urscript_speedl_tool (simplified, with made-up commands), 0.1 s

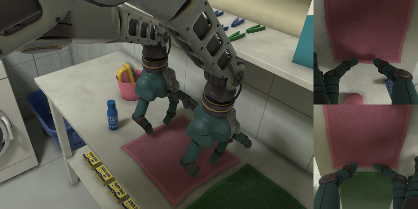R 158 697 617, -2 100 4, 79 -1 61, 56, tips 0 -44 232, 37 164 206, 0 40 234, -37 164 206. L 10 699 818, 5 100 -2, -79 3 -61, 55, tips 0 43 232, 37 -164 206, 0 -40 234, -37 -164 206. Camera 753, 0 60 80, 100 -1 0

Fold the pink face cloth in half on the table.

right: speedl(in_tool([0.000, 0.004, 0.069, 0.02, 0.01, 0.00]), a=5)
right: rq_move(184)
right: set_thumb([0.000, 0.000, 0.000])
right: set_index([0.000, 0.000, 0.000])
right: set_middle([0.000, 0.000, 0.000])
right: set_ring([0.000, 0.000, 0.000])
left: speedl(in_tool([-0.005, -0.001, 0.057, -0.04, -0.05, 0.00]), a=5)
left: rq_move(185)
left: set_thumb([0.000, 0.000, 0.000])
left: set_index([0.000, 0.000, 0.000])
left: set_middle([0.000, 0.000, 0.000])
left: set_ring([0.000, 0.000, 0.000])
